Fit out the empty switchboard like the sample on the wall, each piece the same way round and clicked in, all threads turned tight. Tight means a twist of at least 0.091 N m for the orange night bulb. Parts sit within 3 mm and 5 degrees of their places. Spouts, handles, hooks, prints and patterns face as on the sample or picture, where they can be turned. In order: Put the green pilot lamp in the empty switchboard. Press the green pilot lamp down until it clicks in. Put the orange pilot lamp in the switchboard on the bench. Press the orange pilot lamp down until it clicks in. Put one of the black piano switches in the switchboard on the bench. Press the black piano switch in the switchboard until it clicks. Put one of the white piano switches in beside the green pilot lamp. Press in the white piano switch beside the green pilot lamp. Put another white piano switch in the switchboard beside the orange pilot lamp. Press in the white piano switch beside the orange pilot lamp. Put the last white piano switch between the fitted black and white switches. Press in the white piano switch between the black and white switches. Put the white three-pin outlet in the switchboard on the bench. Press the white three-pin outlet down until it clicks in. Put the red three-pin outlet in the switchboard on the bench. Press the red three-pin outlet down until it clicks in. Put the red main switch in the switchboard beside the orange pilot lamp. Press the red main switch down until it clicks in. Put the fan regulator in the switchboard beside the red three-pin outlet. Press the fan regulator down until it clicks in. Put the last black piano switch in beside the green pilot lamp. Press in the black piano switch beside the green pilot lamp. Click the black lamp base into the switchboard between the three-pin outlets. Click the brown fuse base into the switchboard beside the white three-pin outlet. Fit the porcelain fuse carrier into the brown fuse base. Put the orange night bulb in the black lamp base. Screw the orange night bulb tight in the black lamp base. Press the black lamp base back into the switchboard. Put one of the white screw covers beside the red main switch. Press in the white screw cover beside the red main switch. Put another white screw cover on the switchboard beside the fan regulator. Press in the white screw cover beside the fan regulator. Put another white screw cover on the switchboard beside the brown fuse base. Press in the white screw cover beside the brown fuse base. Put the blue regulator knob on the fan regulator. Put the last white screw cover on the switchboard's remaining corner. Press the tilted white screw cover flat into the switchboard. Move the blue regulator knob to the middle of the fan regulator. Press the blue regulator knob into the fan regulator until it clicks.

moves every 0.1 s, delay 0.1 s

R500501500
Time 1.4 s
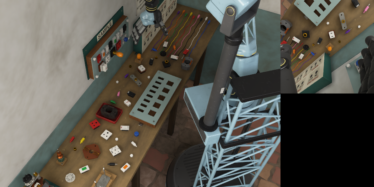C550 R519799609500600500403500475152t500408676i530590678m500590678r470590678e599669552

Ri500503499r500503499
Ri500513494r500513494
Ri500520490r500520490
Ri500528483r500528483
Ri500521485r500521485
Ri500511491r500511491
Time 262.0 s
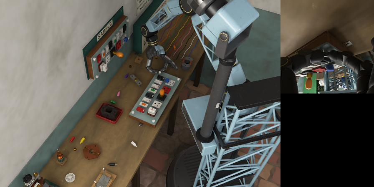C550 R536873608525586455593491535008t500482657i530601673m500513661r470601673e567726583

hold
Rt500503499i500499500r500499500
Rt500502499i500500499m500496498r500499500
Rt500501500i500501500m500499500r500501500
Rt500499500i500501500m500501500r500501500
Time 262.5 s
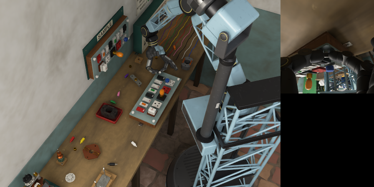C550 R536873608524586455593492534008t500482657i530601673m500513661r470601673e567726583

hold
Rt500498500m500502500
Rt500498500
Rt500496500m500503500
hold
Rt500496501
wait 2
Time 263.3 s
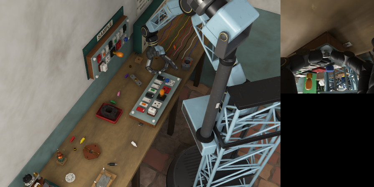C550 R536873608524586455593491534016t500478657i530601673m500517661r470601673e567726583

R500497500
R500493500501500500500
R501494499506501503500t500501500i500508495m500502499r500508495
R501498498512501507500t500503500i500515490m500501499r500516490
R501499498519501510500i500516489r500516489
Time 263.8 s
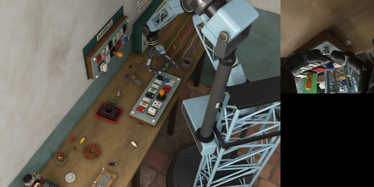C550 R536871608520591463594493533017t500478657i530608669m500518660r470609669e570720578

R500499498523502512500i500513491r500514490
R500499497523502513500i500509493r500509493
R501500498519501511500i500506495r500506495
R501501498514500508500i500504497
R500501499508500504500
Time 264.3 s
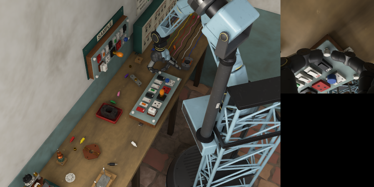C550 R536871607501600498595500530015t500480658i530624658m500518660r470624658e576705561

Ri500501499r500501499
hold
hold
R501501500t500498501i500504497m500503500
Rt500494501m500506500
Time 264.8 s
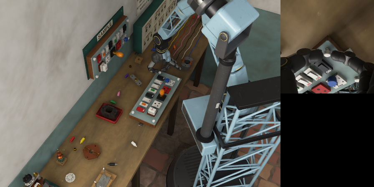C550 R536871607500600500596500530016t500479658i530622660m500518660r470625657e576705560

Rt500494500i500503497m500506500
Rt500496500
hold
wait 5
R501503499t500501500m500499500
R502506497
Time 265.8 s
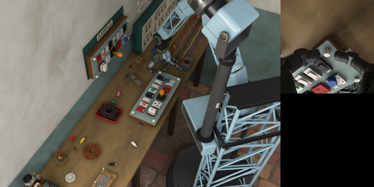C550 R536871607500600500596500530027t500474658i530625657m500524660r470625657e576705560

R502507496
R502506497
hold
hold
R500501500
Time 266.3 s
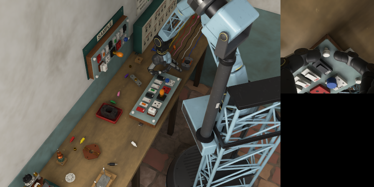C550 R537873606500600500596500530024t500475658i530625657m500523660r470625657e575705561

hold
Rt500501500m500498500
Rt500505500m500495500
Rm500495500
Rm500495500
Rt500503500m500495500
Rt500503500m500495500
Rt500504500m500498500
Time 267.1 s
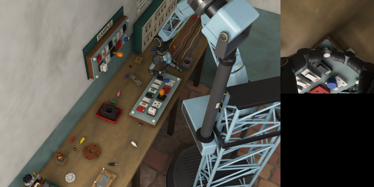C550 R537873606500600500596500530013t500480658i530625657m500516661r470625657e575705561

Rt500500499i500499501m500498498r500499501
Rt500501498i500494505m500495497r500496504
Rt500501498i500493506m500493496r500493506
Rt500503498i500492506r500491507
Ri500492506m500494498r500490508
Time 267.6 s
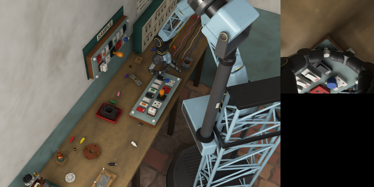C550 R537873606500600500596500530011t500480657i530618662m500514660r470616664e575705561

Ri500492506r500493505
Ri500492505
Rt500504499i500492505r500498501
Ri500492505m500494497r500497502
R499501501i500492505r500496502
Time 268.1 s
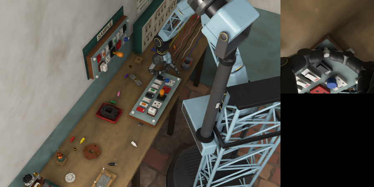C550 R537873606500600500596500530010t500481657i530606670m500514660r470608670e575705561

R499501503t500502500i500492505m500496498r500497501
R498501504t500501500i500498501m500497499r500501499
R498502504i500504498r500501499
Ri500507496r500502498
R500503501i500507496r500503498
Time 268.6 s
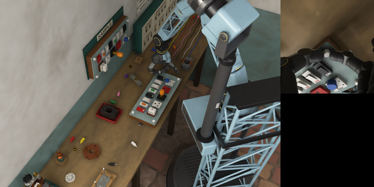C550 R536873608500600500596500530011t500481658i530604672m500514660r470606671e575706561

hold
Rt500503498i500501499m500496498r500501500
Ri500497501r500497502
Rt500504498i500495503m500495498r500495503
Rt500503499m500496499r500497502
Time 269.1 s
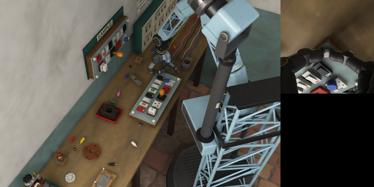C550 R536873608500600500596500530010t500481658i530604671m500514659r470605671e575706561

Rt500501500i500501500m500499500r500501499
R500501499t500499500i500503498m500501500r500503498
R500496499r500503498
R500492499t500499500m500501500
R500493499i500504497m500502500r500504498
Rt500501500i500511493r500510493
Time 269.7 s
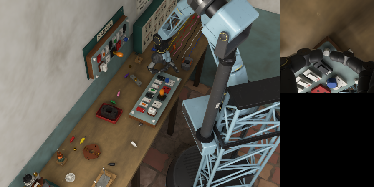C550 R536871607500600500596500530012t500480658i530607670m500515659r470608669e576705560

Ri500512492r500512491
Ri500511492r500511491
Rt500502500i500509493m500499501r500509493
Rt500505500m500496501
Rt500505500
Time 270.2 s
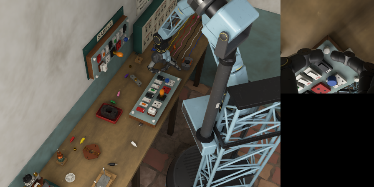C550 R536871607500600500596500530012t500481658i530622659m500516660r470624658e576705560

Rt500505500m500495500
Rt500504500m500494500
Rt500504500m500494500
Rt500504500
Rt500501499m500499499
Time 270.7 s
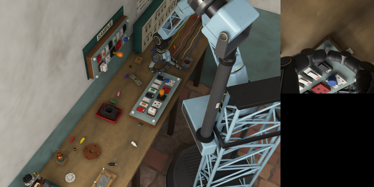C550 R536871607500600500596500530000t500488658i530624657m500509661r470625657e576705560

R501502501t500502498i500498502m500496497r500497502
Ri500496504r500495504
R500503500i500495505r500493506
R500508499i500495504r500493506
R500513500m500496499r500492506
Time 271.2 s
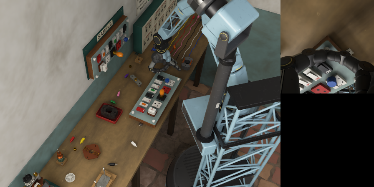C550 R536872607500600500596500530000t500489656i530619662m500508659r470618662e575705560

R500517500t500504498m500491496r500496503
R500522500t500513493i500501499m500478487r500496502
R500521500t500520488i500500499m500467477r500494504
R501520500t500521489i500498501m500466478r500492505
Rt500520491i500498502m500468480r500492505
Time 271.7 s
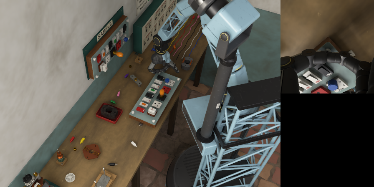C550 R535873607499600501595500530000t500490652i530610669m500507654r470609669e574706561

Ri500499500r500492505
R502517500i500502499m500469481r500493504
R502504500t500511496i500504497m500479490r500502499
R502491500t500494503i500511492m500502501r500515490e510492495
R502484499500499500500t500482504i500510492m500520504r500520486e513489492
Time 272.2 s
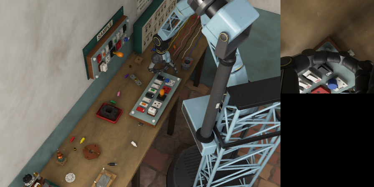C550 R536872608500600500596500530000t500488655i530613667m500506657r470606670e576705560

R503481497500496500500t500481503i500509492m500522503
R505486490500489500500i500507493r500511492
R509491483500482500500
R515495475500473500500t500497501
R518499470500467500500t500499500i500502499
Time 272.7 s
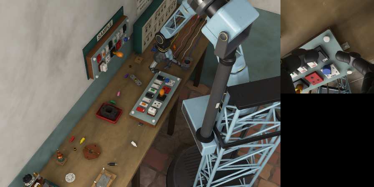C550 R540864600500600501584500555034t500470658i530624657m500528660r470625657e584699554

R518501469499467500500
R517502472499470499500
R512501480500478500500
R507501487500486500500
R503501495
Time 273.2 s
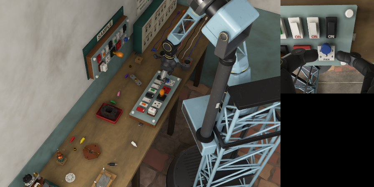C550 R547864587500600501548499588035t500470657i530625657m500528660r470625657e591695550

R501502499499499500500
R500502500499500500500
hold
R500502500
R500510502
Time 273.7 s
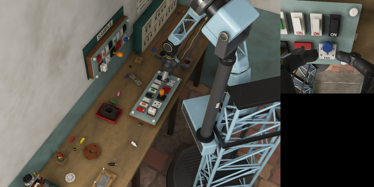C550 R547864587500600500547500588035t500470657i530625657m500528660r470625657e591695551

R499517503
R499519503
R500516501
R501509500
hold
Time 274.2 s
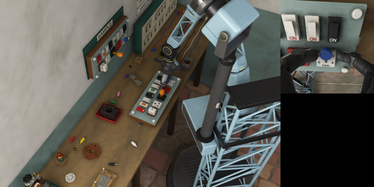C550 R547872588500600500547500588035t500470657i530625657m500528660r470625657e586699557

hold
hold
Rt500502500m500499500
Rt500506500m500495500
Rt500509500m500492500
Rt500511500m500500501
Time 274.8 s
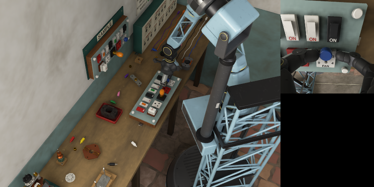C550 R547872588500600500547500588029t500474657i530625657m500526660r470625657e586699556

Rt500499500i500499501m500497499r500499501
Rt500498499i500495504m500493496r500495505
Rt500500497i500493506m500487493r500493506
Rt500503497i500493506m500486493r500492507
Rt500506497i500492506m500485493r500491507
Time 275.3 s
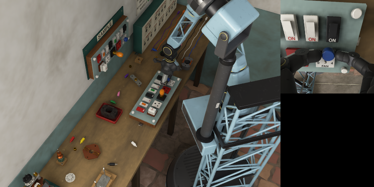C550 R547872588500600500547500588024t500477656i530619662m500525660r470617664e586699557

Rt500505499i500492506m500485494r500493505
Ri500492506r500494504
R499498498i500492505r500496503
R499495498i500492505m500485493r500495503
R500492497t500502499
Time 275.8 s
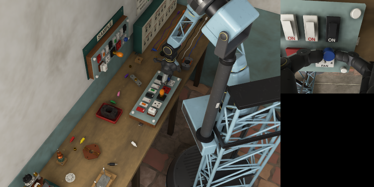C550 R547871588500600500547500588020t500479656i530606671m500522660r470608670e587698556

R502492498t500505498i500494503m500486493r500498501
R505495497t500507498m500487495r500497501
R508497496i500495502r500497502
R509499495i500495502r500496502
R508501495t500507497i500495502m500487494r500496502
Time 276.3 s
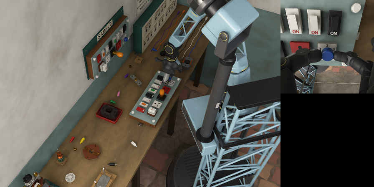C550 R550868586500600500547500588020t500478657i530598675m500521660r470603673e590696552

R505502496
Rr500497501
hold
Rr500497501
Rr500497501
R500502501
R499504501
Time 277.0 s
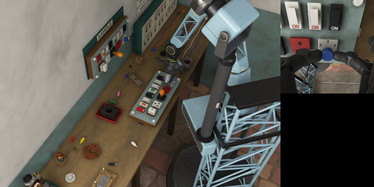C550 R551868585500600500547500588020t500478657i530595676m500521660r470595676e590696552

R499505500
R500505500
R501505500
R501505500
R500506500
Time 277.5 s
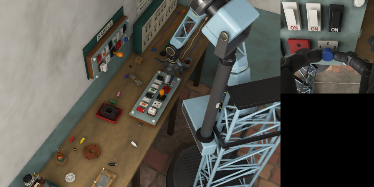C550 R551870585500600500547500588020t500478656i530595676m500521659r470595676e589697553

R500507500
hold
R500503500
hold
hold
